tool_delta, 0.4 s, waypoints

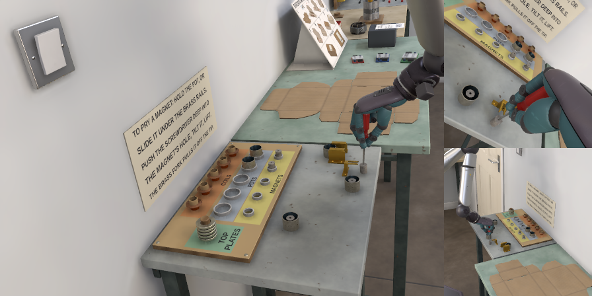R 258 480 902, -16 99 6, -92 -17 36, 0, tips 15 44 123, 25 51 126, 7 49 124, -10 43 55, -22 42 50. Base. Camera 554, -7 44 89, 99 15 0

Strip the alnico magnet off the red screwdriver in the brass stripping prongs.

R500508506500500500500t501504499i498498499m499498499r500500500l500500500 B500500500
